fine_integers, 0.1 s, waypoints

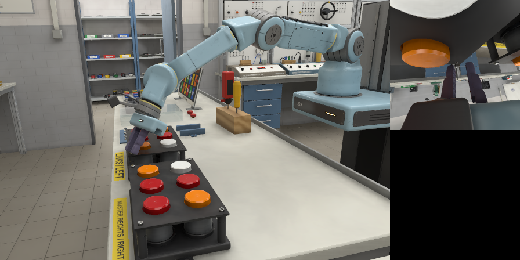R 836 229 89, 50 26 -83, -48 88 -1, 18. Base. Camera 831 952 335, -21 -94 -28, -97 23 -3
83637,22941,8909,-6415,24694,1817,1788,0,0,0

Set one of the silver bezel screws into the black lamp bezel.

83701,22759,9426,-6444,24713,1800,1788,3,-61,-1
